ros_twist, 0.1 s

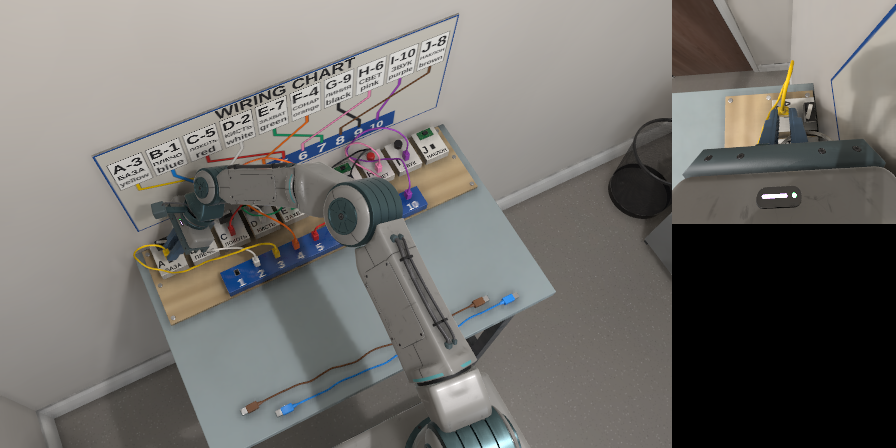R 680 292 81, 1 59 -81, 100 1 2, 14. Base. Camera 41 237 1358, 39 -20 -90, -44 -90 1

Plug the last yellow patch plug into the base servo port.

twist: {linear: {x: 0.013, y: 0.004, z: -0.040}, angular: {x: 0.00, y: 0.00, z: 0.00}}
gripper: {position: 0.000}
cmd_vel: {linear: {x: 0.000, y: 0.000}, angular: {z: 0.00}}
